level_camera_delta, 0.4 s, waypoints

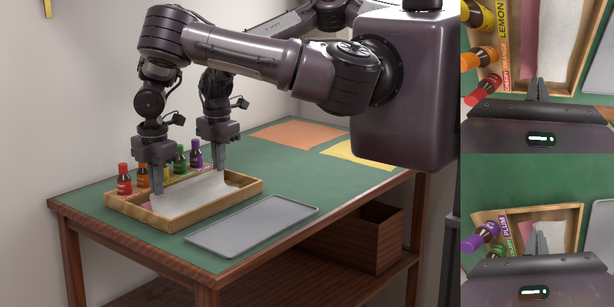R -42 532 1448, 0 100 0, 73 0 -68, 2. L -182 531 1298, 0 100 0, 74 0 -68, 2. Base. Camera 598, -1 33 95, 100 3 0

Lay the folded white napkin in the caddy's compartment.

R484519515500500500498 L485520515500500500498 B500500500
